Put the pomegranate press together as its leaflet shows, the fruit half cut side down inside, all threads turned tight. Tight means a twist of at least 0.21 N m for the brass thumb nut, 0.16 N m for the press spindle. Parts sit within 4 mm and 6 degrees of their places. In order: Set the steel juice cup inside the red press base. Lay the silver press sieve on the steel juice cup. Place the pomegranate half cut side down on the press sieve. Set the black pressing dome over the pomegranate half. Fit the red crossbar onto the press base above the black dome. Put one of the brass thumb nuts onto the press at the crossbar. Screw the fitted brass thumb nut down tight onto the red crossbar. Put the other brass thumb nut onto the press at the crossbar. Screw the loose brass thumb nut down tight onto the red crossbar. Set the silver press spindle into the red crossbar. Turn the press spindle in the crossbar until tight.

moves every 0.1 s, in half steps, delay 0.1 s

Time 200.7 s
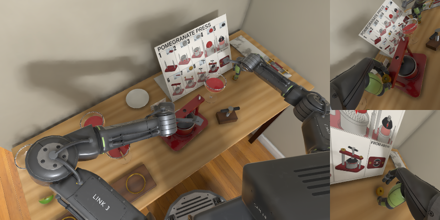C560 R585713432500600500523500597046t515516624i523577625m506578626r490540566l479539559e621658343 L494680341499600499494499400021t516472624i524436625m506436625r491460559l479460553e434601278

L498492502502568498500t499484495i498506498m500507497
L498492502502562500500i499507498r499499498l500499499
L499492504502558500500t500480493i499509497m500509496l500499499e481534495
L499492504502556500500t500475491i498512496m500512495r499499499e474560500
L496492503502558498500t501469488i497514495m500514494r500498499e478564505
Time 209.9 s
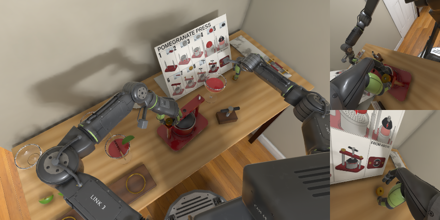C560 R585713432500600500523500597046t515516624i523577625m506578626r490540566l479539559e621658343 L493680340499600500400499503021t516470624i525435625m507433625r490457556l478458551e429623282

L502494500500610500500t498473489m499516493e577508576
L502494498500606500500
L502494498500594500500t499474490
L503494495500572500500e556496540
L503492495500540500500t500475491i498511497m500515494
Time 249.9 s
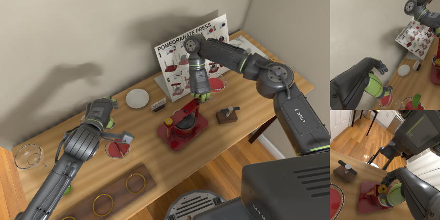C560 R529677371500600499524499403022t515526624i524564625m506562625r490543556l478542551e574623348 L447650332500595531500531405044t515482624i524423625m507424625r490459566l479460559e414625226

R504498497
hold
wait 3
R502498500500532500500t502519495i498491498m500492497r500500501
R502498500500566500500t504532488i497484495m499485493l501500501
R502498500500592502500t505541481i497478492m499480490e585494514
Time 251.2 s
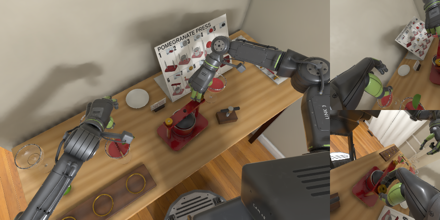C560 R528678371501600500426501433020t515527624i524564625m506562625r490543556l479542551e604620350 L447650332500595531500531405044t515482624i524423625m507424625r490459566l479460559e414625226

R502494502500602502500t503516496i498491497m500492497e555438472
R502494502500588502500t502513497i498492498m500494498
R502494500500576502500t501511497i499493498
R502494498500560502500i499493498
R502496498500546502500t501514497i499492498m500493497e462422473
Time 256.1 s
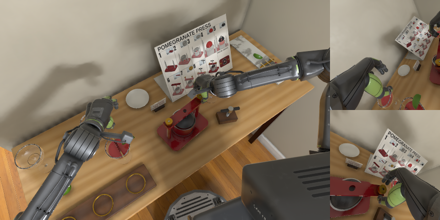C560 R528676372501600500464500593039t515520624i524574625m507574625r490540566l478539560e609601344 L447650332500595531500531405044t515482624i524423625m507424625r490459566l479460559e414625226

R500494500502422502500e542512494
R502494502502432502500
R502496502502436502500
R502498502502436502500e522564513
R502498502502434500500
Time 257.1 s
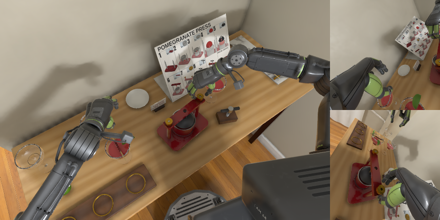C560 R528676372500600500402500480039t515520624i524574625m507574625r490540566l478539560e618622348 L447650332500595531500531405044t515482624i524423625m507424625r490459566l479460559e414625226

R501500496502388500500
R501504496502384500500e380514511
R501506496504384499500
R503506495504394497500
R505506495504412497500e408498489
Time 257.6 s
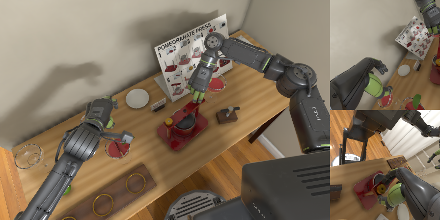C560 R528677372499600500468499405039t515520624i524574625m507574625r490540566l478539560e591628351 L447650332500595531500531405044t515482624i524423625m507424625r490459566l479460559e414625226

R506502497502444498500
R506498499502478498500
hold
R504498499502500500500
Rt500502500i500499500m500498500
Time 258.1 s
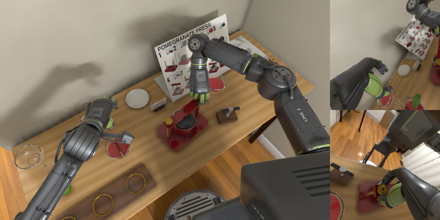C560 R529677371500600499511499401039t515520624i524574625m507574625r490540566l478539560e578628350 L447650332500595531500531405044t515482624i524423625m507424625r490459566l479460559e414625226

R504498499t500509500i500491500m500491500
R506498501t501513498i499494500m499494499r500500499l500500499
Rt500504500i500496500m500495500r500500501l501500500
Rt500497500i500496500m500496500
R504498497500520500500m500499500r500500501
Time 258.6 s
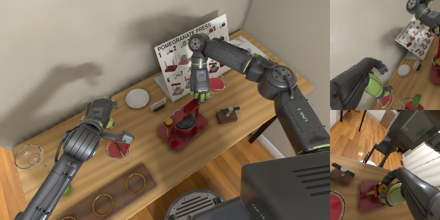C560 R529677372500600500511500401026t515527624i524568625m506568625r490540565l479539559e578628350 L447650332500595531500531405044t515482624i524423625m507424625r490459566l479460559e414625226

R504498497500550500500i500496500m500501500
R504496499500578500500t501518496i499494498m499493497r500500498l500500499e572498510
R504496501498596502500t503534488i497486495m499484494r500500497l500500497
R503494504498606502500t505543480i497480492m499479490r500500497e605494501
R502492502498608502500t505539481i497479491r500500497l501500497
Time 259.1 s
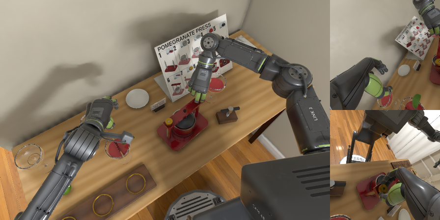C560 R529678372500600501460501409021t515529623i524565625m506566625r490540565l479539558e593628351 L447650332500595531500531405044t515482624i524423625m507424625r490459566l479460559e414625226

R502492502500608502500t505538481i496477490m499477489r500500497l501501497
R500492502500606502500i495478491m499478490r500500497e586468480
R501490504501598504500t504535483i496478492m501480491r500500497l500500498e567450476
R501490504501586504500t500534484i498479492m503484492r500500497l500500498e545442477
R502490502500578502500t498531487i498480493m501485493l500500498
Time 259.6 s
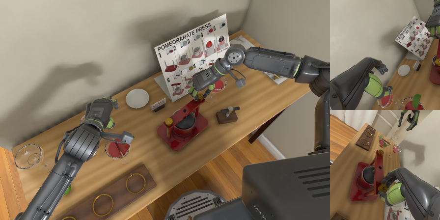C560 R529678372501600500402501482020t519530624i523566625m505564625r490540560l479540554e618621348 L447650331500595531500531405044t515482624i524423625m507424625r490459566l479460559e414626226

R502490502500572502500t498527489i497485495m499486494r500501498l500501498
R502490502500566502500t497523492i497487496m499488495
R502492502498562500500t498520493i497489496m499489495l500501499e488454490
R502492502498564500500t498518494i497488496m500489496r499501499l500501499e483472496
R504492501500570500500m500490495e478478499
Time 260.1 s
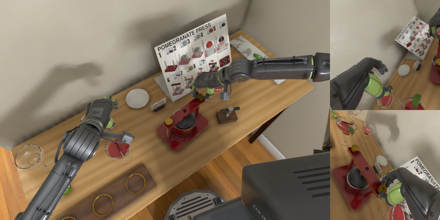C560 R529678372501600499412501547021t516529624i525565625m506565625r491541557l479541552e620607343 L447650331500595531500531405044t515482624i524423625m507424625r490459566l479460559e414625226

R504492501502572500500t499522493i497487496m500488495r499501499
R504494501500580500500t500524492r500502499
R504494501498594500500t500526490i497485495m500487494e428478508
R506496501498606498500i497486495
R506496501500610498500t500523492i497488496m500488495e400484504
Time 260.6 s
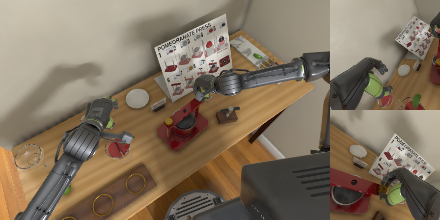C560 R529678372500600499465501594021t515528624i524565625m506564625r490543556l478541551e609602344 L447650332500595531500531405044t515482624i524423625m507424625r490459566l479460559e414625226

R506496501500610498500t500525491i497487496
R508498501498610498500t501527490m499487495e405504497
R510498499498610500500t501527490m499488495e413512496
R510498499498608498500t501526490e421522497
R510498499498600498500e431528498
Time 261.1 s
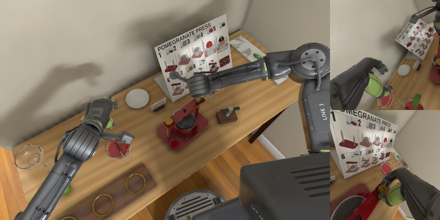C560 R529677372499600500562500579021t515528624i524564625m506564625r490543556l478541551e584601345 L446650332500595531500531405044t515482624i524423625m507424625r490459566l479460559e414625226

R510498497498586498500t501525491i498489496m500490495
R509498495498560500500
R507498495498528500500
Rt502527491m500490496
Rt502528490
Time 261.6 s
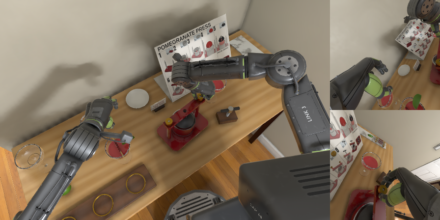C560 R529677373500600501597500526021t514527624i523563625m506563624r490543556l478541551e573607344 L446650332500595531500531405044t515482624i524423625m507424625r490459566l479460559e414625226

hold
R504498497500500500500
hold
hold
hold
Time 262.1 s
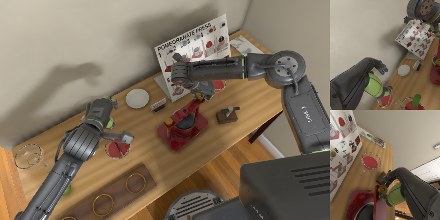C560 R529677373500600501597500526021t514527624i524563625m505563625r490543556l478541551e573607344 L447650332500595531500531405044t515482624i524423625m507424625r490459566l479460559e414625226

R504498497500500500500
hold
hold
hold
R504498497500500500500
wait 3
Rt502523493i499491497m500490496
Rt501509498i499496499m500496499
Rt500499500i500501500m500501500
Rt500497500i500503500m500503500
Rt500496500i500505500m500505500
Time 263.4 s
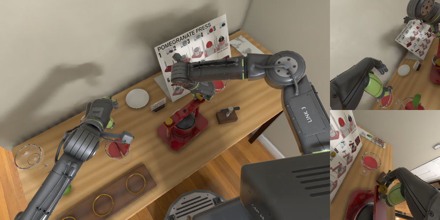C560 R529677372500600502597500526023t515526624i524564625m505564625r490543556l478541551e573607344 L447650332500595531500531405044t515482624i524423625m507424625r490459566l479460559e414625226

Rt500493500i500509500m500509500r500498503l501498502
Rm501507500r500498506l500498505
R502498500t500497500i500504500r500500505l500499504
R502498500500498500500r500500503l500499503
R506498497496482499500r500500502l500500502
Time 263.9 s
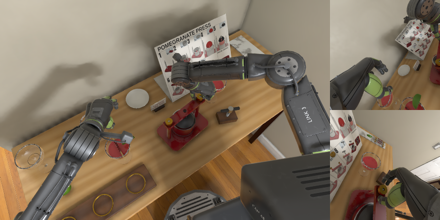C560 R529677373500600502597500526040t514519624i524574625m506573625r490541561l478539555e573607344 L447650332500595531500531405044t515482624i524423625m507424625r490459566l479460559e414625226

R508496497496462499500t501501500r500500502
R506492499500434500500r500500502l501500502
R504490499502406502500r500500502l501500502e557468500
R504490499500394502500e571468500
R504492497500390500500r500500502l500500502e581482503
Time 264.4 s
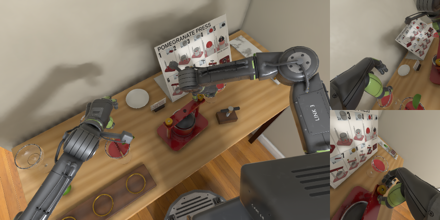C560 R529676373500600500574500568039t515520624i524574625m506574625r490541564l479539558e581602344 L447650332500595531500531405044t515482624i524423625m507424625r490459566l479460559e414625226

R502496500502390500500r500499501e589492501
R500496500502392502500r500499501
R502496500502392502500e598510496
R502496500502392502500
R502496500502404502500
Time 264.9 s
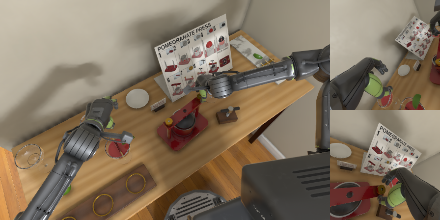C560 R529676373501600500480500598039t515520624i524574625m506574625r490540566l479539560e605601344 L447650332500595531500531405044t515482624i524423625m507424625r490459566l479460559e414625226

R502496500502418502500e551512491
R502498502500426500500
R502496502502432500500
R502496502502436502500e519526503
R502498502502438502500
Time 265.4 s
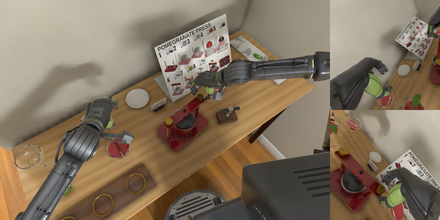C560 R529676372501600500417501555039t515520624i524574625m506574625r490540566l479539560e619605343 L447650332500595531500531405044t515482624i524423625m507424625r490459566l479460559e414626226

R502498502502436502500
R504500499502430500500e496554517
R502500498502428500500
R500500498502418500500
R501502496502404498500e437546525
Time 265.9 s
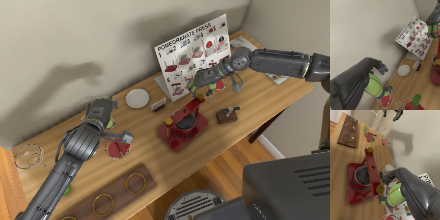C560 R529676372500600500400500495039t515520624i524574625m506574625r490540566l479539560e620617346 L447650332500595531500531405044t515482624i524423625m507424625r490459566l479460559e414625226

R501500496502394500500
R499500496502390500500e396522519
R501504496502390500500
R503506493504390499500e380506505
R503506495504398497500
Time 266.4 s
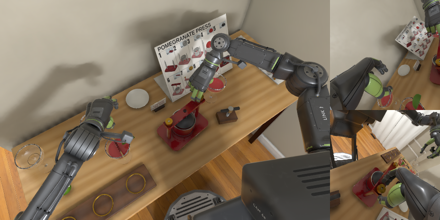C560 R529676372499600500447500415039t515520624i524574625m506574625r490540566l479539560e597626351 L447650332500595531500531405044t515482624i524423625m507424625r490459566l479460559e414625226

R504504497504412497500
R506502497502440498500
R506500499502472498500
hold
hold
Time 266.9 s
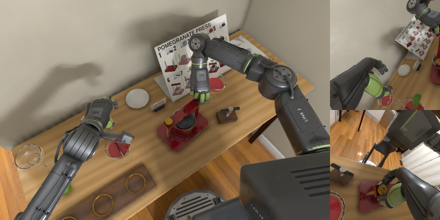C560 R529677372499600499511499401039t515520624i524574625m506574625r490540566l479539560e578627350 L446650332500595531500531405044t515482624i524423625m507424625r490459566l479460559e414626226

hold
hold
Rt500506500i500495500m500495500
R502498498t500504500i500499500m500499500
Rt501518496i499492499m500492498r500500498l500500498
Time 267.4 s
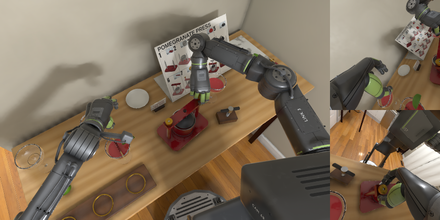C560 R529677372500600500511500401037t515521624i524572625m506573625r490540566l479539560e578627350 L447650332500595531500531405044t515482624i524423625m507424625r490459566l479460559e414626226

Rt500504500i500496500m500496500r500500501l501500500
Rt500497501r500500501
Rt500503500i500499500r500500501l500500501
Rt502522493i498491498m499492497r500500498l500500498
Rt504538484i498483494m499484493r500500497
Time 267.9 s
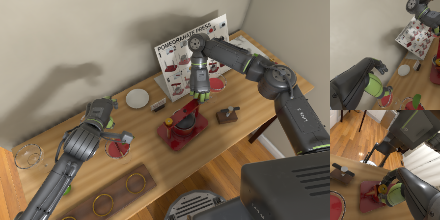C560 R529677372500600500511500401027t515525624i524567625m506567625r490540566l479539560e578627350 L447650332500595531500531405044t515482624i524423625m507424625r490459566l479460559e414626226

Rt505541480i498481493m499482491r500500497l501500497
Rt504541480i497479492m499480491r500500497l501500497
R501498496500504500500i496479492m500479491r500500497
R501496496500530500500r500500497l500500498e523496503
R502496498500558502500m501481491r500500497l500500498
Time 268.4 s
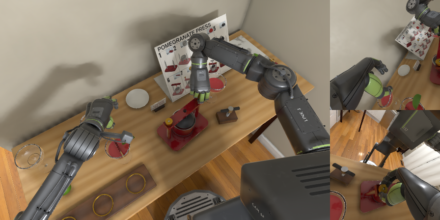C560 R529677372500600500510500400020t516530624i523565625m505565624r490540562l479539555e578627350 L447650332500595531500531405044t515482624i524423625m507424625r490459566l479460559e414626226

R502496500500584502500t504540481i498480493m498481492l500500498
R500496502498600502500t503537482i499482493m497482492r500501497l500501498e598498506
R500494502498606502500t503535484i499483494m498483493
R500492502498608502500t502532486m500484493l500501499e607482489
R500492502498608502500t503530488i496484495m501485494r499501499l500501499e598474482
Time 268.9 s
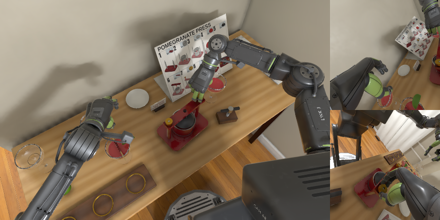C560 R529678372501600500437501422020t515530624i525565625m505565625r491541558l479540552e601626351 L447650332500595531500531405044t515482624i524423625m507424625r490459566l479460559e414626226

R501492504500606502500t503528489i496485495m500486494e580464479
R499490504500594502500t503526490i496486496m500487495r499501499l500501499e557456478
R499490504500582502500t503525491i497486496m499488495r500501499l500501499e533444479
R499490504500576502500t502524491i497487496e513432480
R501490504500568502500m499489495r500501499e497426480
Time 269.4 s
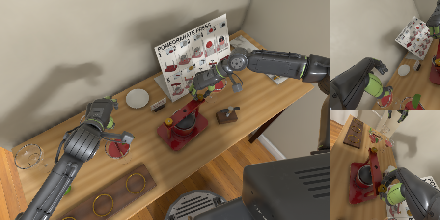C560 R529678372501600499400501502021t515529624i524565625m506565625r490542556l478541551e620616346 L447650331500595531500531405044t515482624i524423625m507424625r490459566l479460559e414625226

R501492504502562502500i498488496m500490496e483426480
R501492504502560500500t502526490i498487495m500489495e480448487
R502492502500562498500t502528489i498486495m500488495e484484498
R503492504500568498500t503529489e487514510
R503492504500574500500t504530488i497485495m500487494e480524515
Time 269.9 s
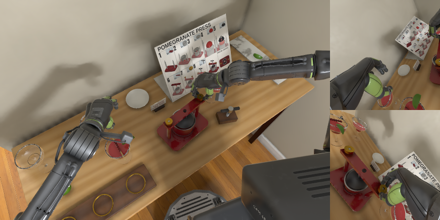C560 R529678372501600499419501559021t514529624i524565625m505565625r490543556l478542551e617602343 L447650332500595531500531405044t515482624i524423625m507424625r490459566l479460559e414625226

R503494504500586500500
R503494504500600500500
R503494504500608498500
R503496504500610498500e398484504
R505496503500610498500
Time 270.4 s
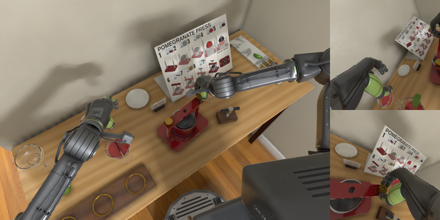C560 R529678372500600499490501599021t515529624i524565625m505565624r490543556l478542551e604604346 L447650331500595531500531405044t515482624i524423625m507424625r490459566l479460559e414625226

R507496503500610498500
R506498501498610498500e413514496
R508498501498608498500t505529488i498487495m500488495e416512492
R508498501498598498500e430516492
R508498499498582498500e449522495
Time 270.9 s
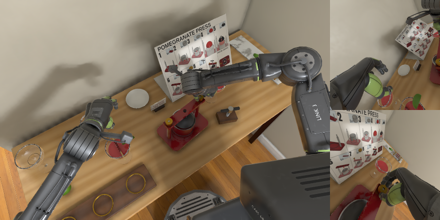C560 R529677372499600500578501562021t514528624i524564625m505565624r490543556l478542551e580605345 L446650332500595531500531405044t515482624i524423625m507424625r490459566l479460559e414625226

R508498499498554498500t505531488e469516496
Rt505532487i497486495e486508498
R508496499500506500500
hold
hold
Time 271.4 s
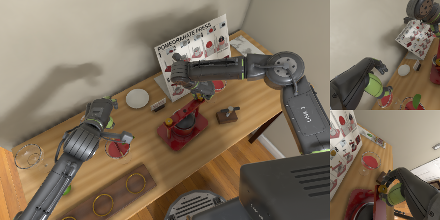C560 R529677372500600500597500526021t514528624i524564624m505564624r490543556l478542551e573608345 L446650332500595531500531405044t515482624i524423625m507424625r490459566l479460559e414625226

R504498497500500500500
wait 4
R504498497500500500500
hold
Rt506532487m501487495
hold
Rt504520493i498491497m500492497
R506498499t500504499i500498499m499498499
R508498501498500500500t499498500i500501500m499502500
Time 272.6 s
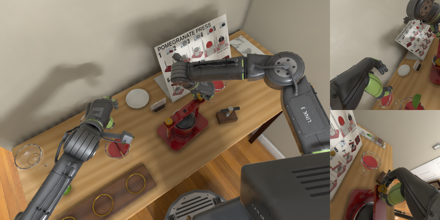C560 R529677372500600501597500525021t515528624i524565625m506565624r490543556l478542551e573608345 L447650332500595531500531405044t515482624i524423625m507424625r490459566l479460559e414625226

Rt499497500i500504500m500504500
Rt500493500i500509501m500509501r500499502l500499501
R504498497t500493500m500507501r500497503
Rt501494500i500504501m501504501r500498506l501498505
Rt501499500i500501500m501501500r500499504l501499504
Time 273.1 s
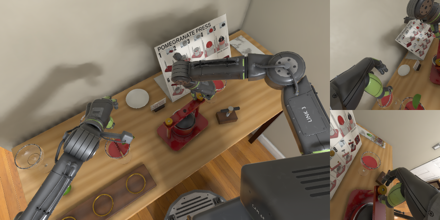C560 R530677372500600500597500525037t514520624i524572625m505572625r490541557l478541552e573608345 L447650332500595531500531405044t515482624i524423625m507424625r490459566l479460559e414625226

R502496498500494500500m501501500r500500503
R502496500500476500500r500501504l500499504
R502494500502452500500t500501500l500499504
R502492500502420500500
R502492500500398502500r500500502e563470501
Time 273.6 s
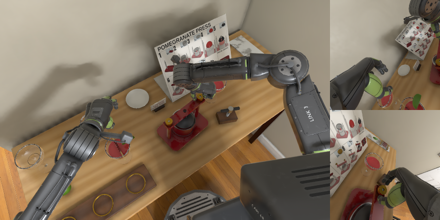C560 R529677373500600500590500543039t515519624i524573625m506574625r490541564l478539558e576607345 L447650332500595531500531405044t515482624i524423625m507424625r490459566l479460559e414625226

R504492499500392502500e575472501
R504494497502392500500r500499501e585484502
R502496500502390500500
R502498500502390500500e597506498
R502496500502392502500
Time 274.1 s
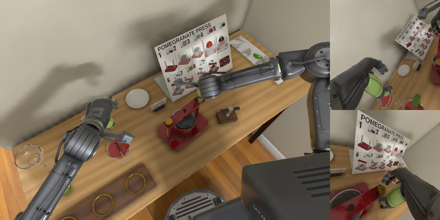C560 R529676373501600499513501599039t515520624i524573625m506574625r490540566l478539559e597602346 L447650332500595531500531405044t515482624i524423625m507424625r490459566l479460559e414625226

R502494498502396502500
R502496500502408502500e565512489
R502498502500418502500
R502496502500426502500
R502496502502432502500e524522501
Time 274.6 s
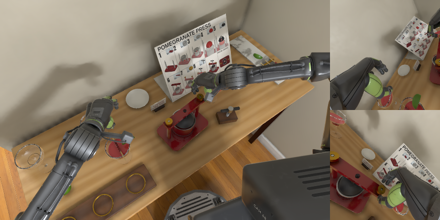C560 R529676372501600500429501570039t515520624i524573625m506574625r490540566l478539559e617605343 L447650332500595531500531405044t515482624i524423625m507424625r490459566l479460559e414626226

R502496502502436502500
R502498502502436500500e507536509
R502500502502432500500
R502500500502428500500
R502500498502424500500
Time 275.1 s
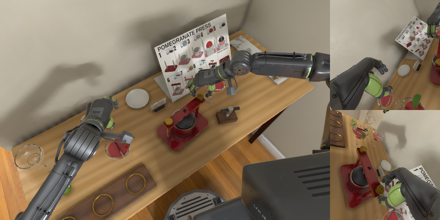C560 R529676373501600500401500515039t515520624i524573625m506574625r490540566l478539559e621614345 L447650332500595531500531405044t515482624i524423625m507424625r490459566l479460559e414625226

R501500496502414500500e452542521
R501500496502402500500
R499500496502394500500e404524522
R501502496502390500500
R501504496502388500500
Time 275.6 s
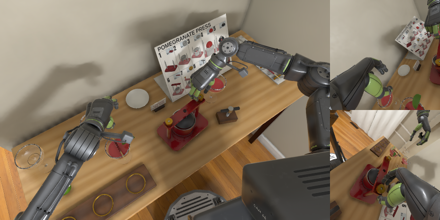C560 R529676372500600500424500435039t515520624i524573625m506574625r490540566l478539559e606625351 L447650332500595531500531405044t515482624i524423625m507424625r490459566l479460559e414625226

R503508495502392498500e378506497
R503506495504406497500
R504504497504424499500
R506502497502456498500
R506500499502486498500
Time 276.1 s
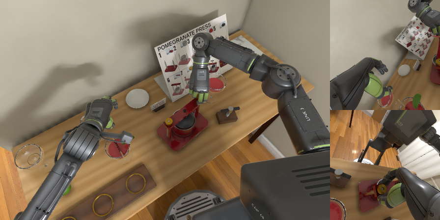C560 R528677372499600499504499400039t515520624i524573625m506574625r490540566l478539559e580627350 L446650332500595531500531405044t515482624i524423625m507424625r490459566l479460559e414625226

hold
R504498499502500500500
Rt500506500i500495500m500494500
Rt500504500i500499500m500498500
R504498499t501518496i499492498m500492497r500500498l501500499
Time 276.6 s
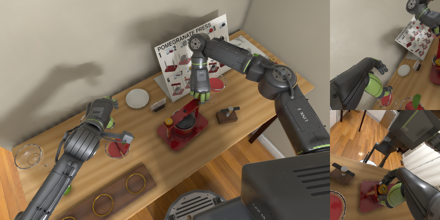C560 R529677372500600500511500401036t515521624i524572625m506573625r490540566l478539559e578627350 L447650332500595531500531405044t515482624i524423625m507424625r490459566l479460559e414625226

Rt500504500i500495500m500495500r500501500l501500500
R504498499500504500500t500498501i500497501m500496501r500500501
R504498497500530500500t501506499i500499500m500498500r500500501
R504498499500558500500t503524492i498490497m499490496r500500497l500501498e550502509
R504498501498584502500t505539482i497482493m499483491l500500497
